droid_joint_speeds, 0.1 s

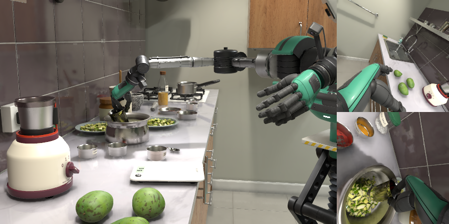R joints 88 91 -86 64 66 -60 -5, 360 -792 1026, -34 -35 -88, 88 -44 -17, 0, tips 15 38 124, 22 49 125, 9 52 124, -10 43 56, -22 42 51. L joints 52 30 -48 141 13 -100 134, 441 7 1176, 55 -71 -44, -74 -66 15, 96, tips 15 12 123, 21 -106 124, 4 -106 125, -13 -107 122, -28 -104 102. Torso joints 309. Camera 1128 585 1318, -58 -80 -19, -81 59 0

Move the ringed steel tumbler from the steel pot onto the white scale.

[0.07, 0.29, 0.15, 0.37, -0.08, 0.09, 0.17, 0.99, 0.000, 0.000, 0.000, 0.000, 0.000, 0.000, 0.000, 0.000, 0.000, 0.000, 0.000, 0.000, 0.000, 0.000, 0.000, 0.00, 0.00, 0.00, 0.00, 0.00, 0.00, 0.00, 0.00, 0.000, 0.000, 0.000, 0.000, 0.000, 0.000, 0.000, 0.000, 0.000, 0.000, 0.000, 0.000, 0.000, 0.000, 0.000, 0.000]
